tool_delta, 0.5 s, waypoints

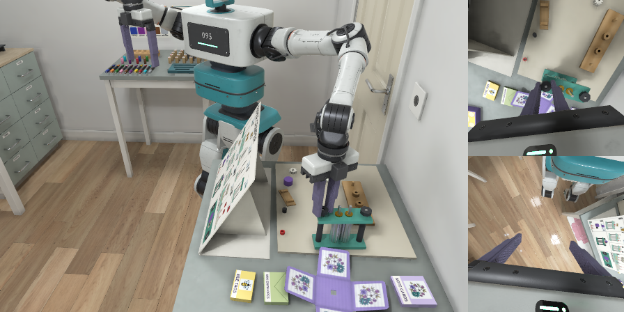R -329 373 1200, 0 100 0, 76 0 -65, 128. L 210 607 672, 0 100 0, 91 0 41, 26. Base. Camera 1539, -2 55 84, 100 3 0

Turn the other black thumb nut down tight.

R500500500 L499500500500500521496 B500500500
